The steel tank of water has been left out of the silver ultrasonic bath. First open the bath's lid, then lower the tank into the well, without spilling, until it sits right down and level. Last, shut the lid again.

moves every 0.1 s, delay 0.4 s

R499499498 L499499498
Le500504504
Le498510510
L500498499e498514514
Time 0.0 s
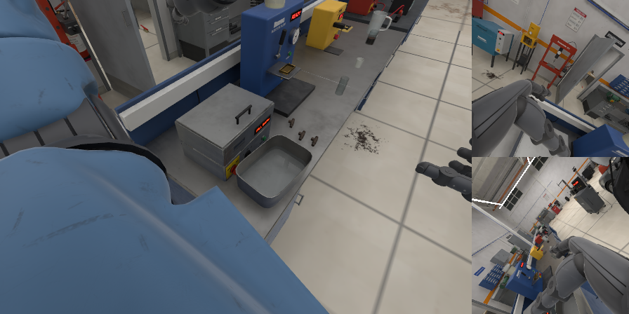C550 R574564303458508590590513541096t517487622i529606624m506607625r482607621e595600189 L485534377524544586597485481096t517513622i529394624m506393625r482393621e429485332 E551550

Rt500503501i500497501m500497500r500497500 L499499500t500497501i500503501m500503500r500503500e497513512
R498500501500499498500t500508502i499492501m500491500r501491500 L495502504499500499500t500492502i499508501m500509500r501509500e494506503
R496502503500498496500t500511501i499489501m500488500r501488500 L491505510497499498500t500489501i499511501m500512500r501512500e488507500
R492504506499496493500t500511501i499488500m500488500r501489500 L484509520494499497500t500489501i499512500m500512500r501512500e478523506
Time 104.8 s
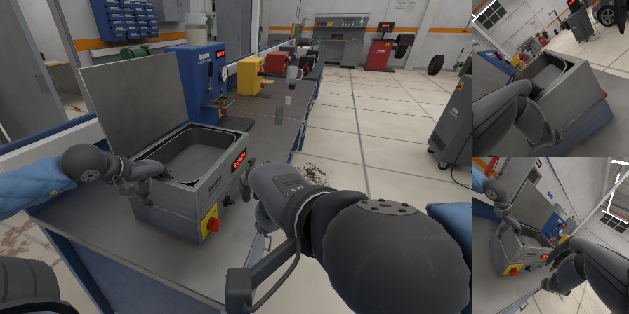C532 R505567317490591541478458588031t515527625i526574625m506575625r485575621e594528260 L446603367508599514454516413050t514489623i526425627m506421628r484419623e371568290 E536532

hold
hold
hold
hold
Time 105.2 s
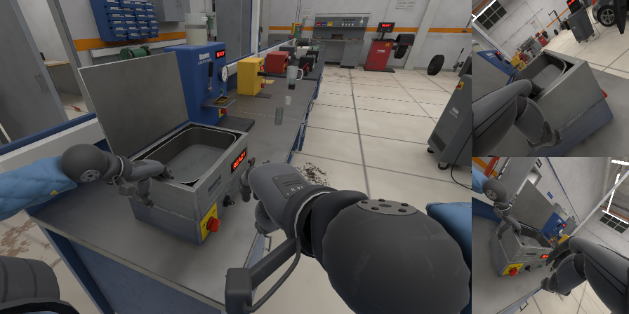C532 R505567317490591541478458588031t515527625i526574625m506575625r485575621e594528260 L446603367508599514454516413050t514489623i526425627m506421628r484419623e371568290 E536532

hold
hold
hold
hold
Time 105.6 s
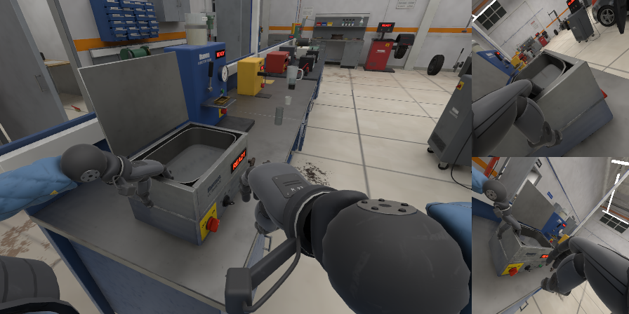C532 R505567317490591541478458588031t515527625i526574625m506575625r485575621e594528260 L446603367508599514454516413050t514489623i526425627m506421628r484419623e371568290 E536532

hold
hold
hold
hold
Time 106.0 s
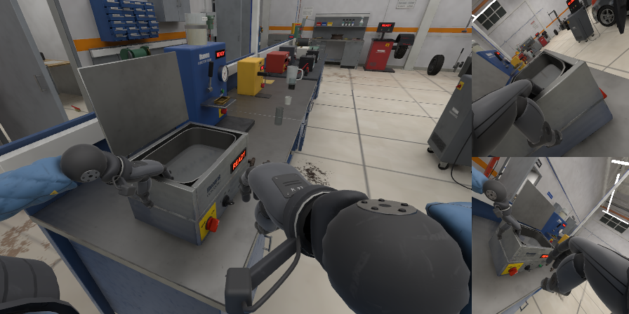C532 R505567317490591541478458588031t515527625i526574625m506575625r485575621e594528260 L446603367507599514454516413050t514489623i526425627m506421628r484419623e371568290 E536532

hold
hold
hold
hold
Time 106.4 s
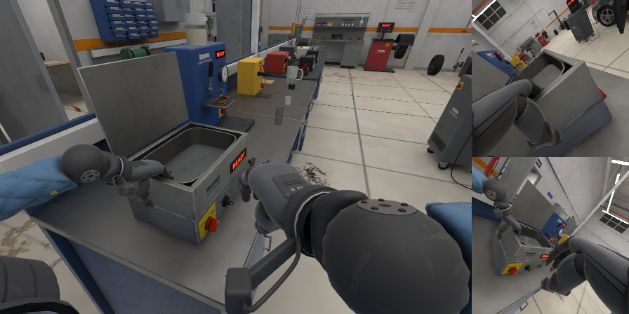C532 R505567317490591541478458588031t515527625i526574625m506575625r485575621e594528260 L446603367507599514454516413050t514489623i526426627m506421628r484419623e371568290 E536532

hold
hold
hold
hold
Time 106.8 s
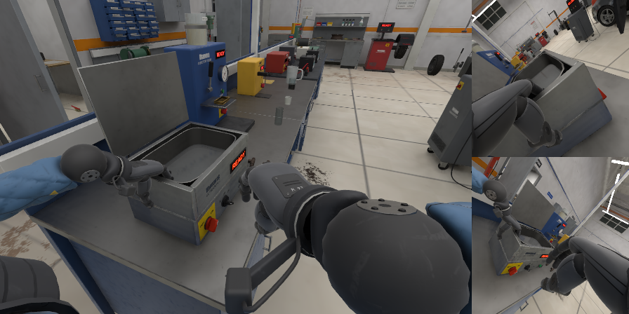C532 R505567317490591541478458588031t515527625i526574625m506575625r485575621e594528260 L446603367507599514454516413049t514489623i526426627m506421628r484419623e371568290 E536532

hold
hold
hold
hold
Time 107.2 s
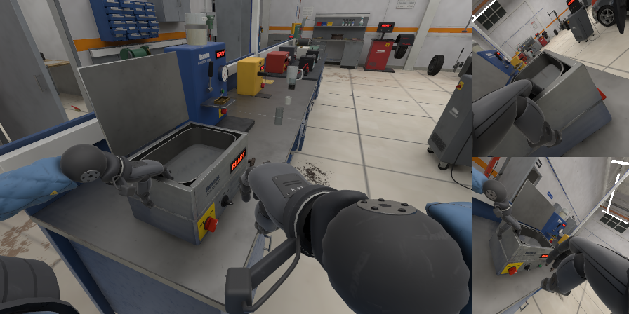C532 R505567317490591541478458588031t515527625i526574625m506575625r485575621e594528260 L446603367507599514454516413049t514489623i526426627m506421628r484419623e371568290 E536532

hold
hold
hold
hold
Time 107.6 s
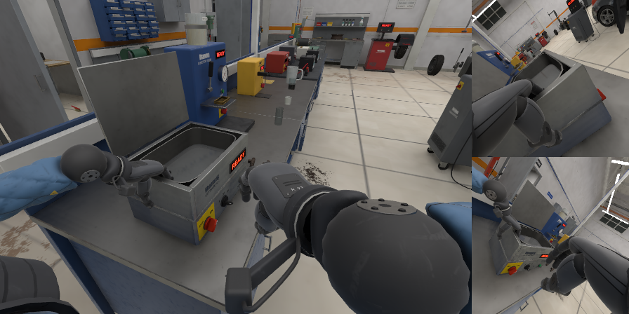C532 R505567317490591541478458588031t515527625i526574625m506575625r485575621e594528260 L446603367507599514454516413049t514489623i526426627m506421628r484419623e371568290 E536532

hold
hold
hold
hold
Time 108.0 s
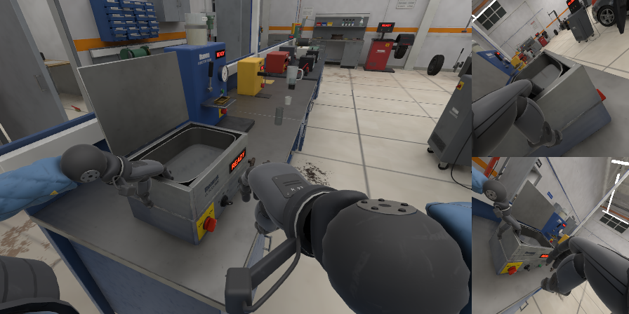C532 R505567317490591541478458588031t515527625i526574625m506575625r485575621e594528260 L446603367507599514454516413049t514489623i526426627m506421628r484419623e371568290 E536532

hold
L501492499t503492501i500500498m500505497r500506498
L501485499i500499497
L500478500
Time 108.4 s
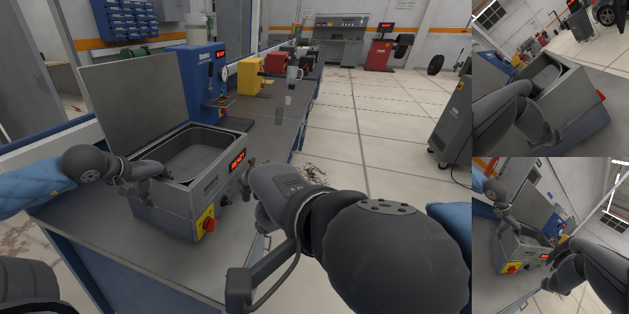C532 R505567317490591541478458588031t515527625i526574625m506575625r485575621e594528260 L446603367507599514454516413049t514489623i526426627m506421628r484419623e371568290 E536532

L500473501r500501500e502496509
L501470501e502498510
L501469501500499499500e503496511
L500466504499496497500e503494513
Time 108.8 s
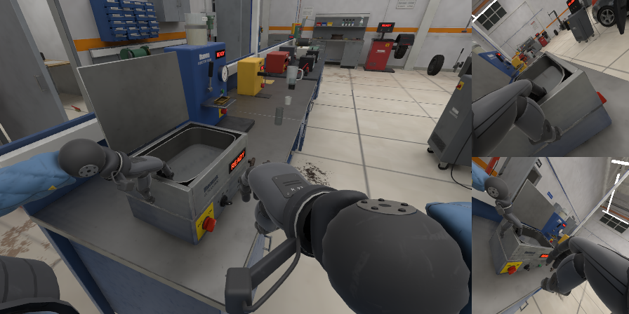C532 R505567317490591541478458588031t515527625i526574625m506575625r485575621e594528260 L446599368507599514454516413041t516483624i526426625m506425625r485425621e371568290 E536532

L498463507498492495500e504492516
L498465509498488493500e505491517
L498468511498485492500e504490516
L497469511497485491500e505490515
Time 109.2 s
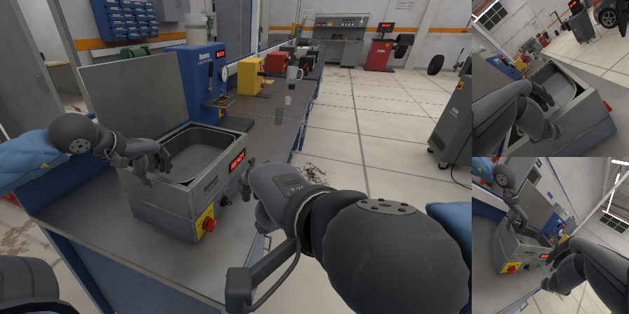C532 R505567317490591541478458588031t515527625i526574625m506575625r485575621e594528260 L446586369508599514455516412040t516482624i526425624m506425625r485425621e372566294 E536532

L497469511497485491500e505489515
L497470511498485491500e506487515
L497471511497485492500e506488516
L497469511497485492500
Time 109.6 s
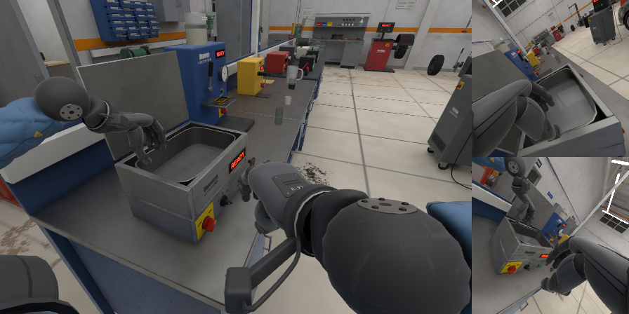C532 R505566317490591541478458588031t515527625i526574625m506575625r485575621e593528260 L445571374517598512475517405040t516482624i526425624m506425625r485425621e374562301 E536532

L498470511498484491500
L498470511498484491500
L497470510497485491500
L497471510497485491500
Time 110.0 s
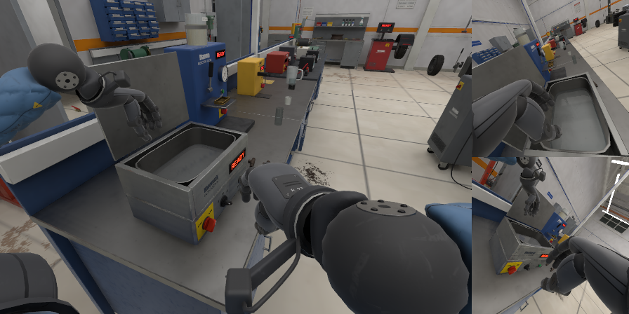C532 R505567317490591541478458588031t515527625i526574625m506575625r485575621e594528260 L444559380527595513500513401040t516482624i526425624m506425625r485425621e376558307 E536532

L496472511498485492500
L496474511498485492500
L495476511497485491500
L494477511497485490500
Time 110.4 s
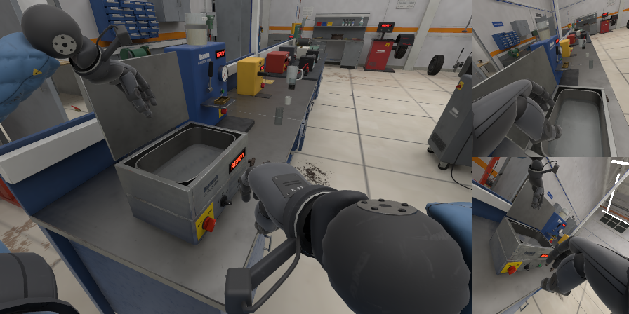C532 R505567317490591541478458588031t515527625i526574625m506575625r485575621e594528260 L443546385537591516525507403040t516482624i526425624m506425625r485425621e380551314 E536532

L494479511497485490500
L494481511497486491500
L493482512497486491500
L492483512497485490500
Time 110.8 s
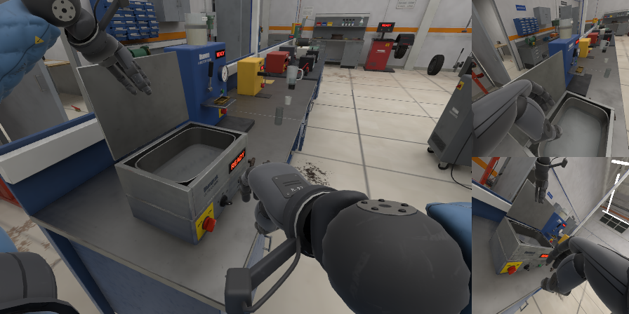C532 R505567317490591541478458588031t515527625i526574625m506575625r485575621e593528260 L441535391545587522547498412040t516482624i526425624m506425625r485425621e384544319 E536532

L493484512497485490500
L493484511497486491500
L492483511497486491500
L492483512497485490500e510484505
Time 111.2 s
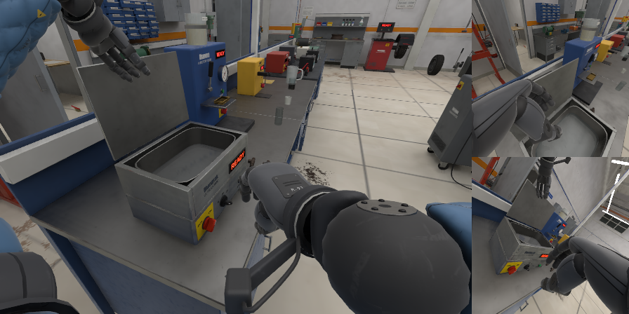C532 R505567317490591541478458588031t515527625i526574625m506575625r485575621e593528260 L438527397552581528564485425040t516482624i526425624m506425625r485425621e388539323 E536532

L493484512497485490500
L493483511497486491500
L493484511497486491500
L491485512497485490500
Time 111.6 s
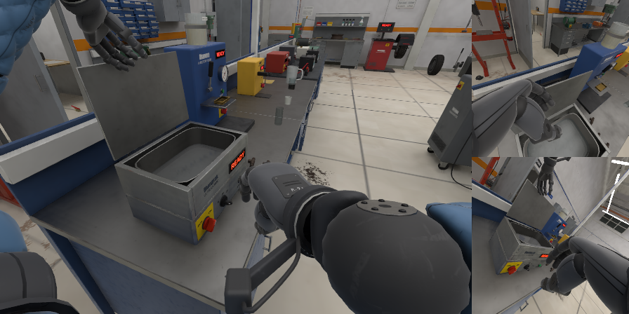C532 R505567317490591541478458588031t515527625i526574625m506575625r485575621e593528260 L435520404557574536576470442040t516482624i526425624m506425625r485425621e392533326 E536532

L488488512497486489500
L481493512497487488500
L475498513497488488500
L471502513497489488500
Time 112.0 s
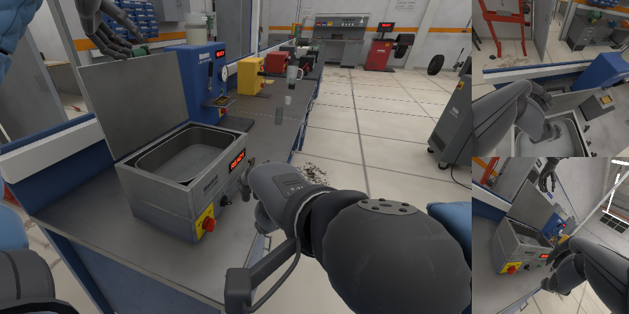C532 R505566316490591541478458588031t515527625i526574625m506575625r485575621e593528260 L432513410558567545581456461040t516482624i526425624m506425625r485425621e397526329 E536532

L471504512498490488500
L477503508498492491500
L485501504499495494500
L494499501500497497500
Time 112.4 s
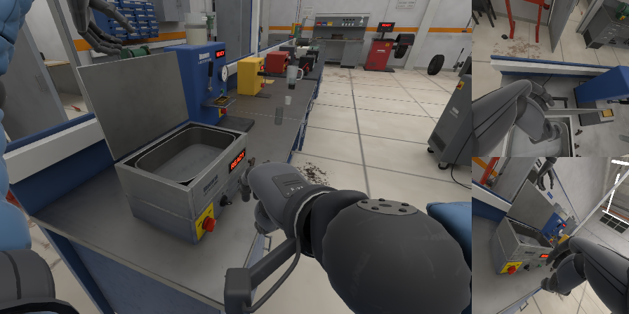C532 R505567316490591541478458588031t515527625i526574625m506575625r485575621e593528260 L422511417561559553577439480040t516482624i526425624m506425625r485425621e401522330 E536532

hold
hold
L499503501500502501500
L498509504500503500500
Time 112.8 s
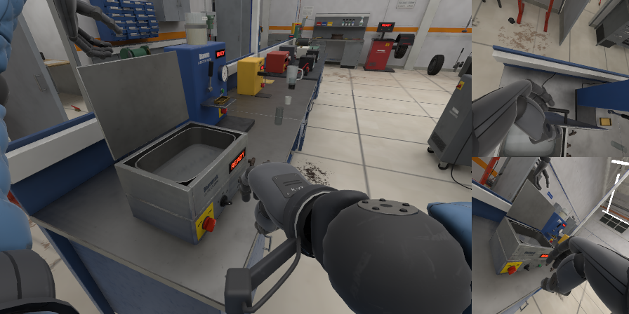C532 R505567316490591541478458588031t515527625i526574625m506575625r485575621e594528260 L413513421562553558570429489040t516482624i526425624m506425625r485425621e402521331 E536532

L498514507499504500500
L497518510499505500500
L499519510499505500500
L500518508499504500500
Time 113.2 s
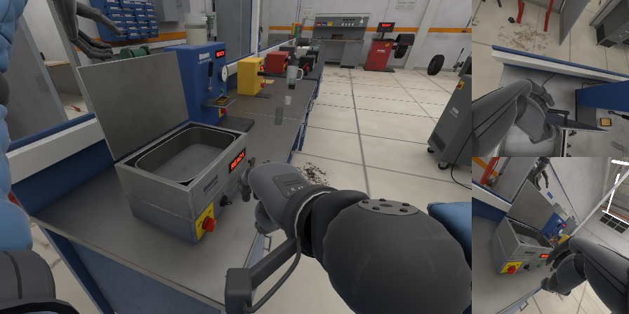C532 R505566316490591541478458588031t515527625i526574625m506575625r485575621e593528260 L413515422563553557570430488040t516482624i526425624m506425625r485425621e402521331 E536532

L503515506500503500500
L505514505
L506513505500500500500
L506510503
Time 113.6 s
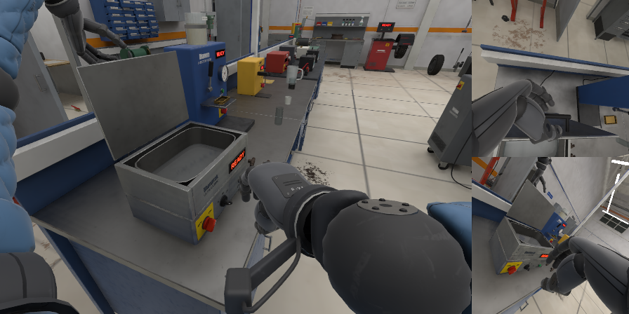C532 R505567316490591541478458588031t515527625i526574625m506575625r485575621e594528260 L412523427567554551569429485040t516482624i526425624m506425625r485425621e404523332 E536532

L506508501
L505507500
L505507500
L505506501
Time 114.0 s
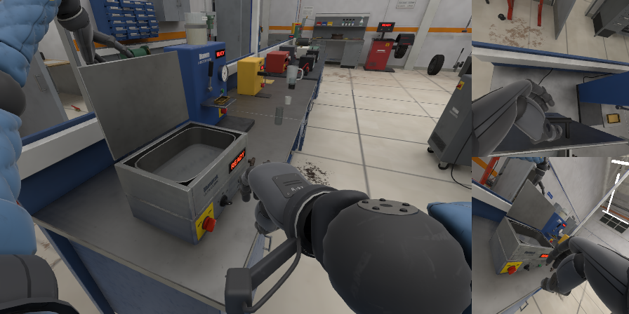C532 R505567316490591541478458588031t515527625i526574625m506575625r485575621e594528260 L414530430568554550569429484040t516482624i526425624m506425625r485425621e404526333 E536532

hold
L501499498
hold
hold
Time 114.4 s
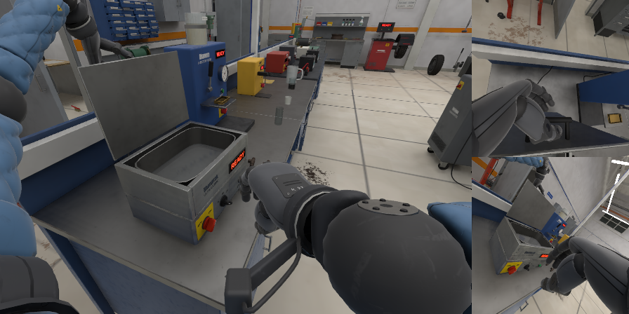C532 R505566316490591541478458588031t515527625i526574625m506575625r485575621e594528260 L416534431568554550569429484040t516482624i526425624m506425625r485425621e403528334 E536532

Lt500497500i500501501m500503500r500503500
Lt500495500i500504501m500505500r500505500
Lt500495500m500505500
Lt500495500i499506500m500505500r500505500
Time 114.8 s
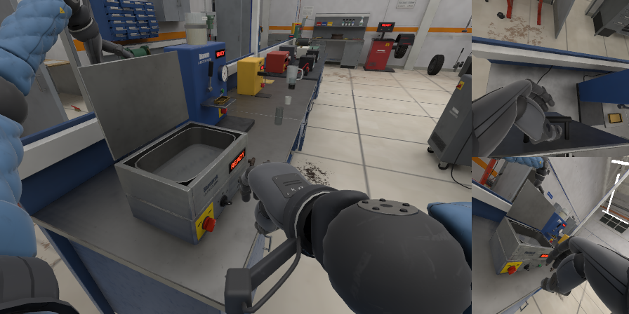C532 R505566316490591541478458588031t515527625i526574625m506575625r485575621e594528260 L417534432568554550569429484040t516482624i526425624m506425625r485425621e403529334 E536532

Lt500495500i499507500m500505500r500505500
Lt500495500i499507500m500505500r500505500
Lt500495500i499507500m500505500r500505500
Lt500495500i499507500m500505500r500505500
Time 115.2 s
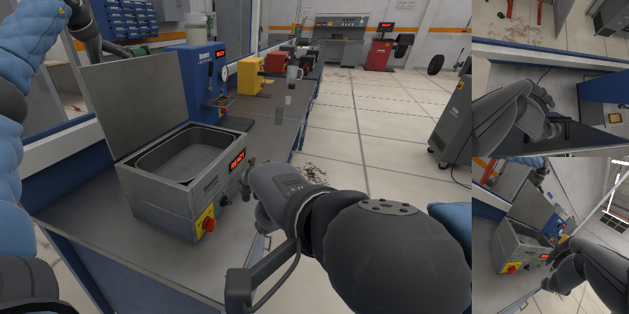C532 R505567316490591541478458588031t515527625i526574625m506575625r485575621e593528260 L417534432568554550569429484031t517477624i526429625m506430625r485430621e403529334 E536532

Lt500500499i499507500m500505500r500505500
Lt500501500i499507500m500506500r500505500
Lt500502500i499508499m500506500r500505500
Lm500506500r500505500
